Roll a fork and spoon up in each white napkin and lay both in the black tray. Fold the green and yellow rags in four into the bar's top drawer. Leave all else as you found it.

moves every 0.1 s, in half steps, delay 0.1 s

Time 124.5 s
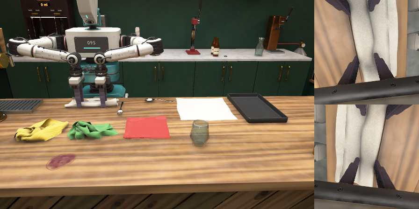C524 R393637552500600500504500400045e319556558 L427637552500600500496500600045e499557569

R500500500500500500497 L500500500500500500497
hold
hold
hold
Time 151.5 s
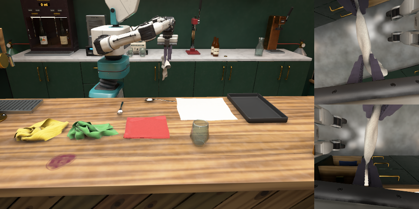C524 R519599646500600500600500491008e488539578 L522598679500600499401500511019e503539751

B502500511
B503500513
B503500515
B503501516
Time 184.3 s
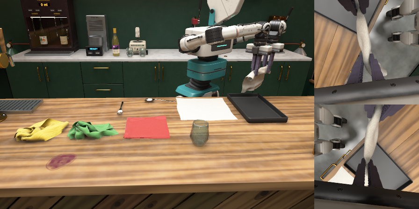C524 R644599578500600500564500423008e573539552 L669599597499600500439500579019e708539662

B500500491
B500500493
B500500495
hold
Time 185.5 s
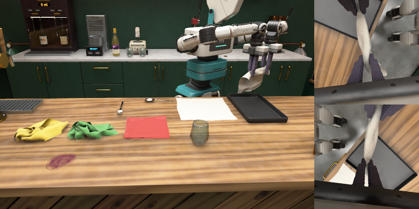C524 R637599574500600500558500419008e566539553 L665599592499600500444500583019e707539654

B500500484
B500500484
B500500484
B500500484
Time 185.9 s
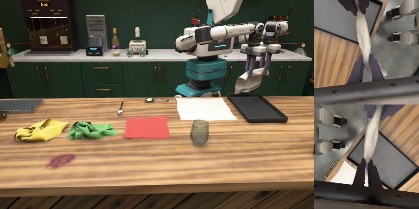C524 R633599572500600500554500416008e560539554 L661599588499600500448500586019e706539648

B500500484
B500500485
B500500487
B500500489
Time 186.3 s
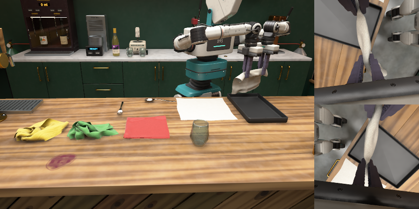C524 R628599569500600500550500414008e555539555 L657599585499600500453500588019e705539642

B500500491
B500500493
B500500496
hold
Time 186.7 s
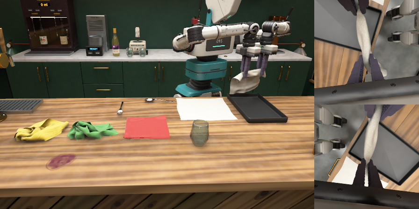C524 R625599568500600500548500412008e551539556 L654599583499600500455500589018e704539639

B500500499
B500500497
B500500494
B500500492
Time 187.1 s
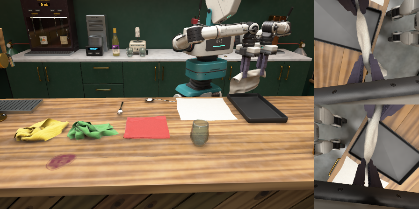C524 R625599568500600500547500412008e551539556 L654599582499600500456500590018e704539638

B500500490
B500500488
B500500486
B500500485
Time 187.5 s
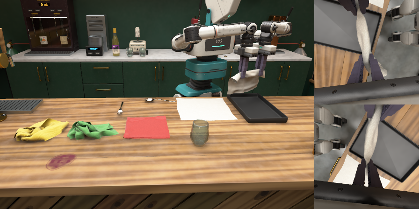C524 R622599567500600500544500410008e547539558 L651599580499600500459500591018e703539634

B500500484
B500500484
B500500484
B500500484
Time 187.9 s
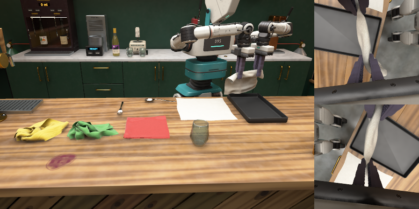C524 R617599565500600500540500408008e542539560 L647599577499600500463500593018e701539629

B500500484
B500500485
B500500487
B500500489
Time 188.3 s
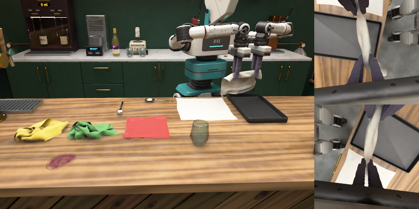C524 R611599564500600500535500406008e537539562 L642599574499600500468500595018e699539623

B500500491
R500500500500502500500 B500500493
B500500495
hold
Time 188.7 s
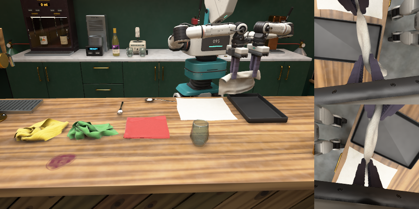C524 R608599563500600500532500405008e534539563 L640599573499600500470500596018e698539620

B500500499
B500500497
B500500495
B500500492
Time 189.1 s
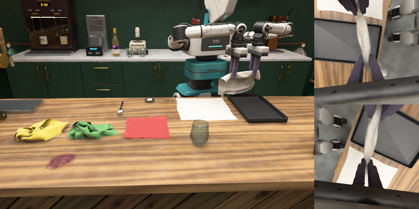C524 R608599563500600500532500405008e533539564 L639599572499600500471500596018e698539619

B500500490
B500500488
B500500487
B500500485
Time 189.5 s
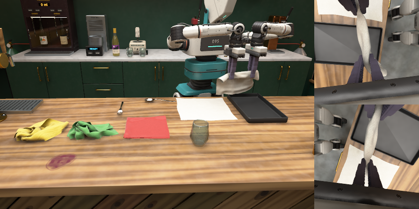C524 R605599562500600500529500404008e530539565 L636599571499600500474500597018e696539616

B500500484
B500500484
B500500484
B500500484
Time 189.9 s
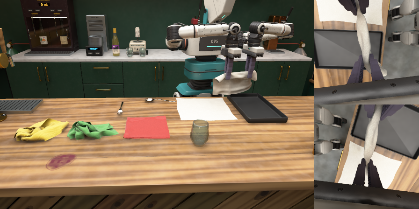C524 R599599562500600500524500403008e525539568 L631599568499600500479500598018e693539610

B500500484
B500500485
B500500487
B500500489
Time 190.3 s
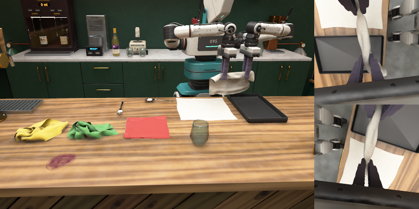C524 R594599561500600500519500402008e520539571 L626599566499600500483500599018e690539605

B500500491
B500500493
B500500496
hold
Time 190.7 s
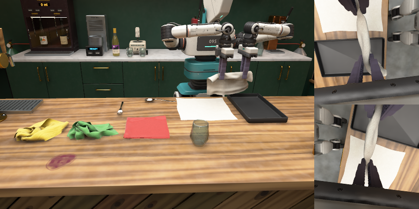C524 R591599561500600500517500401008e517539573 L623599565499600500486500599018e689539602

B500500498
B500500495
B500500492
B500500489
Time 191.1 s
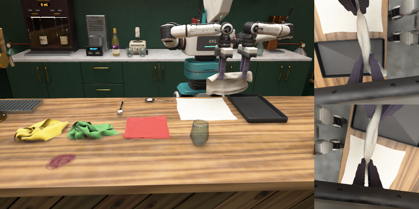C524 R590599561500600500516500401008e516539574 L623599565499600500487500599018e688539601

B500500486
B500500485
B500500485
B500500486
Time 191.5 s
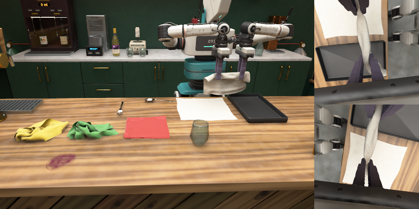C524 R586599561500600500512500401008e513539577 L618599563499600500491500600018e685539597

B500500487
B500500489
B500500492
B500500496
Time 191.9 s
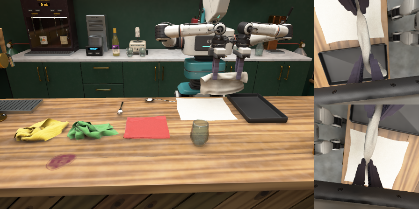C524 R581599561500600500508500400008e509539580 L614599562499600500495500600018e682539593

hold
hold
hold
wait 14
R510500503500516500500 L510500486500514500500
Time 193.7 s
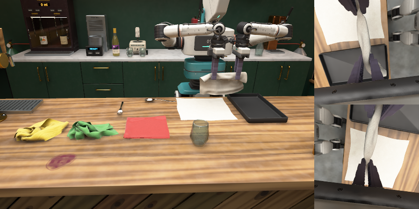C524 R581599561500600500507500400008e509539580 L613599562499600500496500600018e682539593

R520502503500528500500 L520502472500528500500
R526504503502532501500 L523504469502530501500
R526504505502534501500 L521502468502530501500
R526504505502534499500 L518502470500532500500
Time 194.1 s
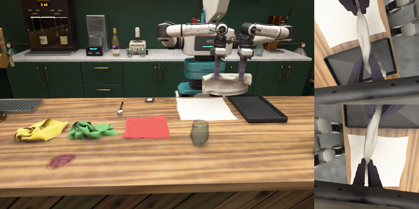C524 R585599561500600501487501401008e512539580 L617599556499600502515499599018e682541592

R526504505502532499500 L516504471501532498500
R526504505502532501500 L516504471501530498500
R528504503500532500500 L513504473501530498500
R528504503501530498500e523492500 L513504473500530500500
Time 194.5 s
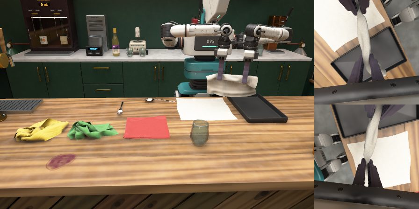C524 R591600563500600502464502407008e517538579 L621600550500600503539497592018e681544591

R529504501502530499500e522492502 L513504473502530501500
R531504502502532499500 L511504474502528499500
R531506502502532499500 L510504476501528498500e487494495
R531504502501530496500 L510504476501530498500e487496495
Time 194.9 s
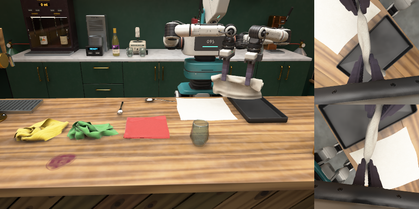C524 R598601563502600503443504418008e523537579 L624601544502600504558495581018e679545589

R531504500501530496500 L508504477501530498500
R531506500502530499500 L508504477501530498500
R532506498502532499500 L506504477501530498500
R533506498501534498500 L504506478503532497500
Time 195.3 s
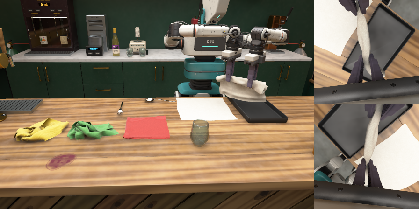C524 R605602563504600504426506433008e528537579 L626602538504600504576494565018e676545588

R533506498501536496500 L502506478501534496500
R534506497501536496500 L500506477501536496500
R536506495501536496500 L499506479501536496500
R536506495501536496500e526494505 L501506482501534496500
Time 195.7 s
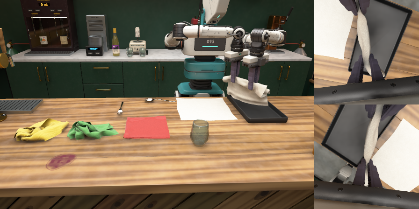C524 R612604563507600504411508454008e534538579 L626604533508600504590491543018e671547586

R535506495501536496500 L500506484501532496500
R533506492501532496500 L500508485501530496500
R531510492500528494500 L502508486501528496500
R531510494500526494500 L505510489500524494500
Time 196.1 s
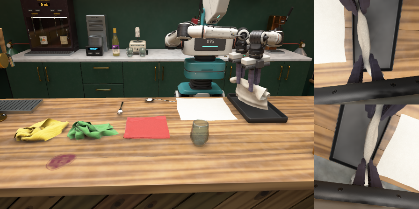C524 R620605562511599503403511478008e540538580 L626605529511599503597488519018e667547584

R530510496500522494500 L510510492500518494500
R530512497500514494500 L514510495500514494500e500496500
R523512498502510494500 L517512498500508494500
R513506499502506494500
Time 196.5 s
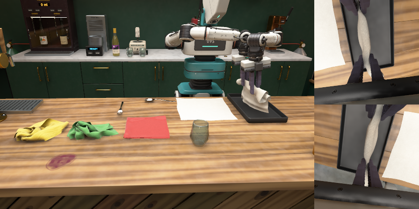C524 R627608561515599501402515491008e543540580 L628608528516599501598483506018e665548584

hold
R500500500 L500500500501500498500
R500500500
L502500501
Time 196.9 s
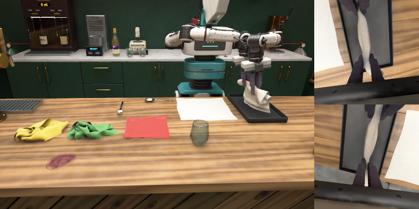C524 R628609561518598501402518493008e543541580 L629608528518598501598482505018e666548584

hold
hold
hold
hold
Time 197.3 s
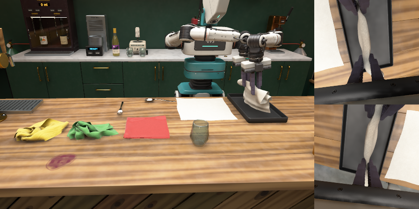C524 R628609561518598501402518492008e543541580 L629608528518598501598482505018e666548584

hold
hold
hold
hold
R511514499499500496500 L512514501502500494500
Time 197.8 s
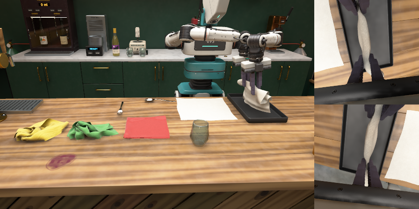C524 R628609561518598501402518492008e543541580 L629608528518598501598482505018e666548584

R523528500499500489500 L524528502501500488500
R527536501500500485500 L529536501502500484500
R527536499500502484500 L529534501501500482500
R527532501500502484500 L526532503501500482500
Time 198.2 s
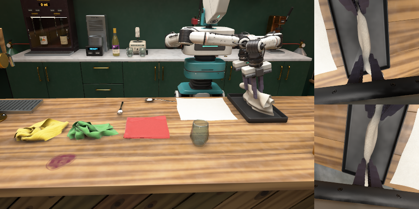C524 R633615561526597501404526492008e542545578 L634615528526596502596474505018e665550584

R527528501500500484500e489518495 L529526501500502484500
R527524501500500485500e493520496 L529524501502500484500
R527522501502502486500e493524496 L528522503502500484500
R525520500502502486500 L527520501500502484500
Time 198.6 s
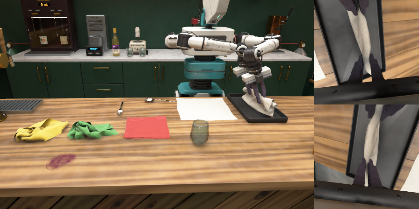C524 R639621561538593501408538492008e541550577 L640621528538592503592462505018e664553583

R523520500500502485500 L527518501500500485500
R523520500500500485500 L524518502502500486500
R523518500502500486500 L524518502502500486500
R521518499502502486500 L522516502500500485500
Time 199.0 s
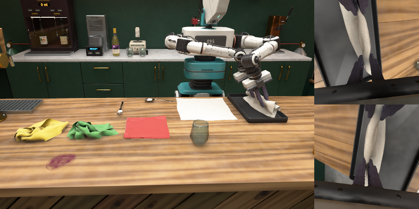C524 R644625561548588502413548492008e539556576 L646625529548588503588452505018e663555582

R521516499501502488500 L522514502500500485500
R518516501499502487500 L520514501502502486500e486504496
R518514501500502485500 L520514501502500484500
R515514500502502486500 L516512500500500485500
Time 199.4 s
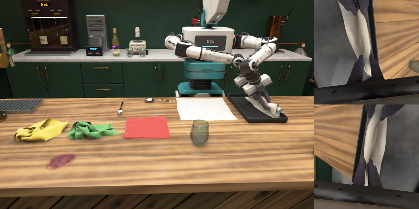C524 R649629562557582502418557492008e538561576 L650629529557582503582443504018e661557582

R513514499501500488500 L515512500500500485500
R513512499501500488500 L516510502502500486500
R511510499501502488500 L512508501502500486500
R506506500 L506504502
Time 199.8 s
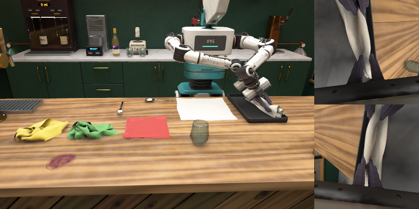C524 R652631562565576503424565492008e536567576 L654631529565576504576435504018e657559581

R500502500501502498500 L502502501501502496500
R500500500 L502500501
hold
hold
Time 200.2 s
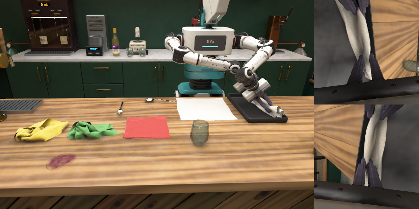C524 R653632562567574502426567493008e535569576 L654632529567574504574433504018e656560581

hold
hold
hold
hold
hold
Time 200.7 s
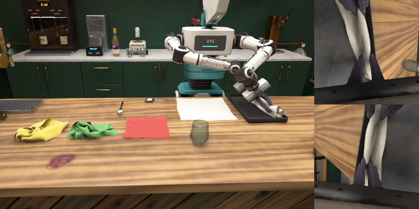C524 R653632562567575502426567493008e535569576 L654632529567574504574433504018e656560581

hold
hold
hold
R502498499500500500515 L504496501500500500514
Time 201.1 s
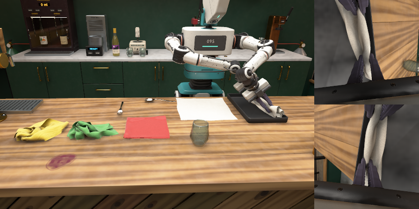C524 R653632562567575502426567493008e535569576 L654632529567574504574433504018e656560581

R506494500 L506494502
R506494500502500501500 L506494502
R504496499 L504494501
hold
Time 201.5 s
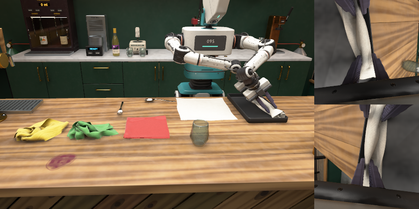C524 R654631561567574503426567493022e536569576 L655631529567574504574433504032e657560581

hold
hold
hold
hold
L498500499
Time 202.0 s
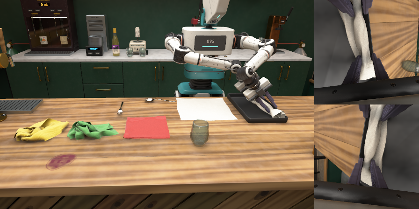C524 R654631561567575503426567493023e536569576 L655630529567574504574433504032e657559581

R496498501 L496500501
R492496500500500500503 L492498500
R484494498 L484494500
R480492499e480490497 L479492501500500500503
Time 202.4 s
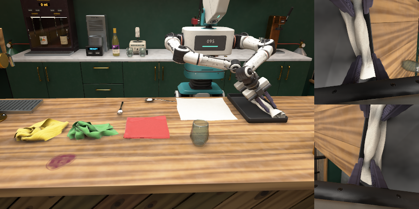C524 R653630562567575503426567493023e536569576 L654630529567574504574433504032e657559581

R477492500e478484496 L477492500
R476492498e476492498 L476492498
R478490498e478494498 L478490498
R478490498499500502503 L478490498499500502500
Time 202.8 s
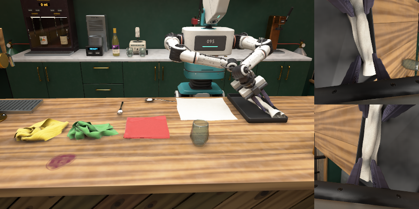C524 R647628561567574503426567493026e531567575 L649628529567574504574433504035e653559581

R479490501501500504500 L480490499499500504500
R480488499501500504500 L478488498501500504500
R478486498 L475486500
R475484500499500504500 L475484500499500502500
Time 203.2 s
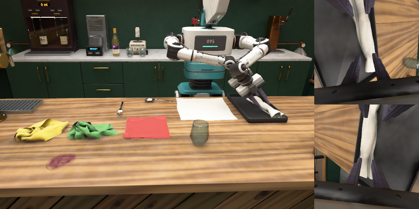C524 R643626561565576503424565493029e527564575 L644626529565576504576435504035e650558580

R473480499500500508500 L476480498498500506500
R476476498499498510500 L475476500499500512500
R473472499499498512500 L475470500501500513500
R473466499499500512500 L473466499501500513500e497470503
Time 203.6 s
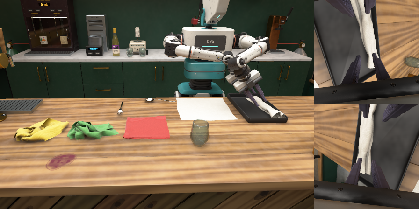C524 R637621561560580503421560492029e523560575 L638621529561580503579439504035e648556581

R471460499501500513500 L471462499499500512500e493466502
R473460499501500513500 L473460499499500510500e492464506
R485474500 L484474500500500506500
R496492499
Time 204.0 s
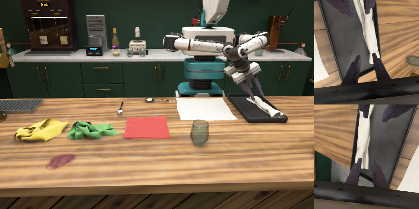C524 R631613560553585502416553492029e522552575 L632612528554584503584446504035e647549581

hold
hold
R472500503497492505500 L500500500497496503500
R445498504491482510503e470484504 L501498502494492507500
